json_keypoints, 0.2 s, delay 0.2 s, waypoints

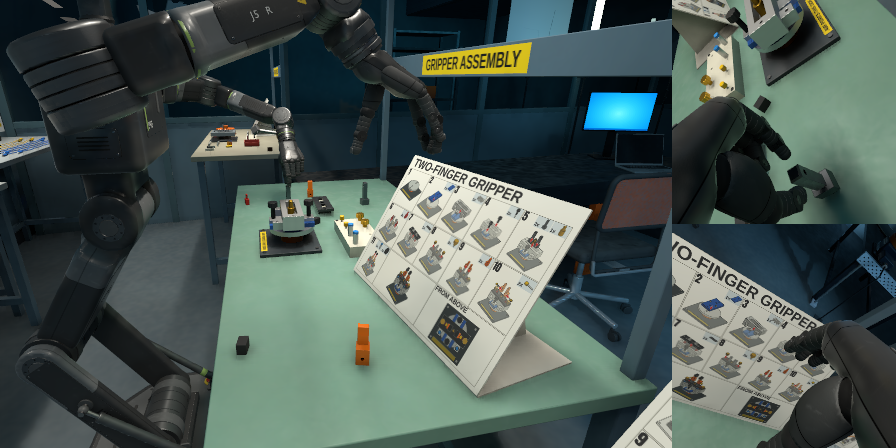R 510 -419 330, 0 0 -100, 100 0 0, 96, tips 15 -12 123, 21 106 124, 4 106 125, -13 107 122, -28 104 102. L 397 305 94, 0 1 -100, -13 99 1, 16, tips 15 -25 125, 15 -69 126, 7 -43 74, -10 -40 66, -21 -39 60. Base. Camera 303 -995 429, 18 92 -35, 98 -20 0
{"right": {"points": [509.4, -418.8, 450.1, 451.6, -418.8, 330.0, 567.6, -418.7, 330.2], "thumb": [15.0, -12.0, 123.1], "index": [21.1, 105.6, 124.2], "middle": [4.0, 106.2, 125.3], "ring": [-12.5, 106.7, 121.6], "little": [-28.1, 104.4, 102.2]}, "left": {"points": [396.4, 304.8, 213.6, 394.3, 323.1, 93.7, 398.9, 287.8, 93.5], "thumb": [15.1, -25.2, 124.6], "index": [15.4, -68.9, 125.8], "middle": [6.6, -42.9, 73.7], "ring": [-9.9, -40.1, 66.1], "little": [-21.2, -38.8, 59.8]}, "base": [0.0, 0.0, 0.000]}

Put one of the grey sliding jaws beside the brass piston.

{"right": {"points": [510.0, -419.1, 449.6, 451.9, -419.2, 329.6, 567.9, -419.2, 329.5]}, "left": {"points": [395.8, 305.3, 182.3, 394.3, 319.8, 62.4, 398.0, 292.0, 62.2], "thumb": [15.7, -32.0, 123.1], "index": [15.9, -61.1, 124.4], "middle": [6.6, -43.0, 73.9], "ring": [-9.9, -40.2, 65.7], "little": [-21.1, -39.2, 58.8]}, "base": [-0.7, 0.8, 0.000]}
